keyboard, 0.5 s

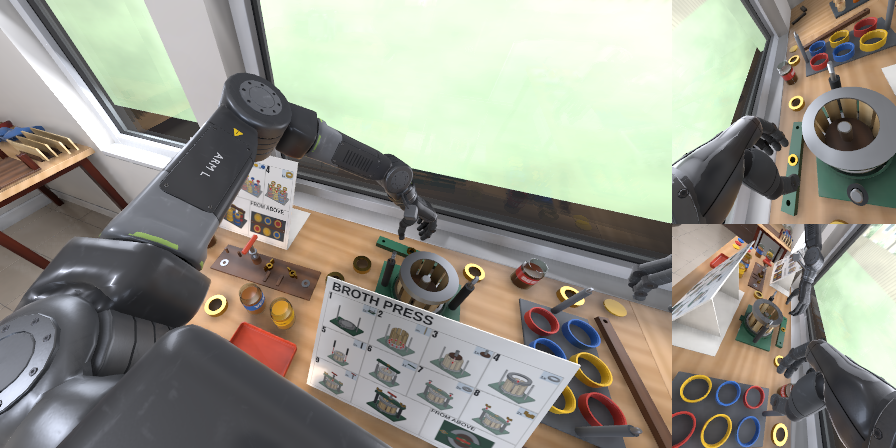R 552 393 177, 0 100 0, -77 0 64, 31, tips 15 23 124, 23 69 125, 7 70 125, -10 40 66, -21 39 59. L 213 523 422, -7 100 -5, -99 -8 -11, 45, tips 15 -17 124, 21 -77 125, 4 -78 125, -12 -77 121, -27 -79 109. Base. Head 27 48. Camera 686, 0 75 67, 100 0 0

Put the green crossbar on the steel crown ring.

R> x1 L> d23 f7 w25 q31 j2 x1 thumb 0 2 0 middle 0 1 0
